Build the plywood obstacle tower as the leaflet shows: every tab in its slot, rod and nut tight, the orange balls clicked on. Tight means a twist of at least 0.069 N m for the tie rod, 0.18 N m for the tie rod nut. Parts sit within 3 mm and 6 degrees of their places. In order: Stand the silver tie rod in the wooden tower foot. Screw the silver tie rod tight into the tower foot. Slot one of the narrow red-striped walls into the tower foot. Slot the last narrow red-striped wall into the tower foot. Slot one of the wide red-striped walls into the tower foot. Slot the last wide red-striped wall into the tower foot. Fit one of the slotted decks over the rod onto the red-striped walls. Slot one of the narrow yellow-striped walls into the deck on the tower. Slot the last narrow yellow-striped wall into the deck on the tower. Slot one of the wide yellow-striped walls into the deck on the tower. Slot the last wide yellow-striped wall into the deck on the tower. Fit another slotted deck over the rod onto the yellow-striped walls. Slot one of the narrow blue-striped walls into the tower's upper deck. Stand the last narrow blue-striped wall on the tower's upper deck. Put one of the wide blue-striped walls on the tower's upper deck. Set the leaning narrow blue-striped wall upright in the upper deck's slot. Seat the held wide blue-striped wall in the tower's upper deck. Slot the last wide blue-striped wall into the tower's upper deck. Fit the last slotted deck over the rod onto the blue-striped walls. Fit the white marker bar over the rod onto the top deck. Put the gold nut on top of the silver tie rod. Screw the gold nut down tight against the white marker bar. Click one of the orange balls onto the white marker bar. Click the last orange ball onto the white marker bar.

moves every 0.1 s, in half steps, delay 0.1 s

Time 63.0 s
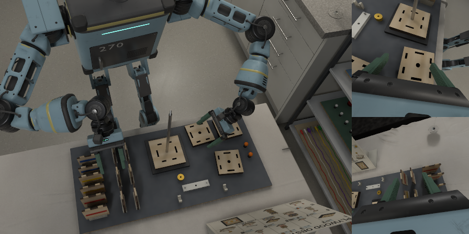C558 R463751353520574436404502472060e377723387 L549795417433571476466499594110e598713492

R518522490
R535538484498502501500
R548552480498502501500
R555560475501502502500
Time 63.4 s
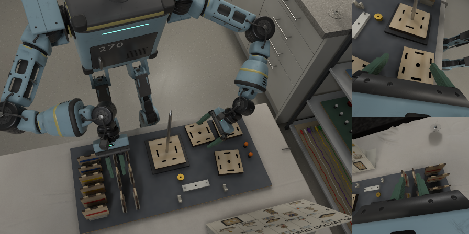C558 R468757351519574436404501472023e381726387 L549795417433571476466499594110e598713492

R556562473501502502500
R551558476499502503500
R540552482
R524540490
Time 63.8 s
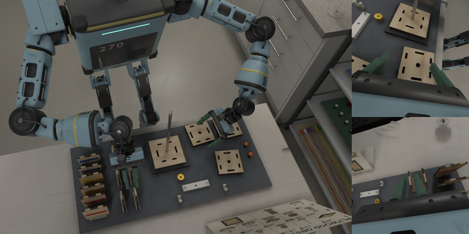C558 R479770345516575436403499474022e394731387 L549795417433571476466499594110e598713492

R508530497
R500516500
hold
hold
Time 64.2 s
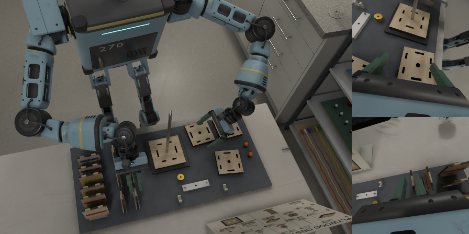C558 R481776344516575435403499474022e397734388 L549795417433571476466499594110e598713492

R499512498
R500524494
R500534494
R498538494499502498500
